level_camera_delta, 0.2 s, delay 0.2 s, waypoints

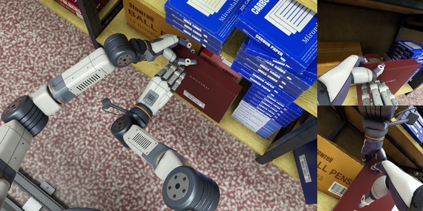R 26 1083 412, 44 67 60, 40 -74 54, 96, tips 15 -12 123, 20 103 125, 4 103 126, -13 106 122, -28 104 102. L 79 1039 449, 61 73 -31, -54 9 -84, 11, tips 67 -50 108, 22 -75 125, 4 -75 126, -13 -75 122, -27 -76 110. Base. Camera 1323, 0 96 29, 100 0 0

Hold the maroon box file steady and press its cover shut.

R509502506497500502500t500500500i502509497m501511499r501503499 L498503493498500501489t497493501i497509500m499508497r501506498l499501498 B500499500
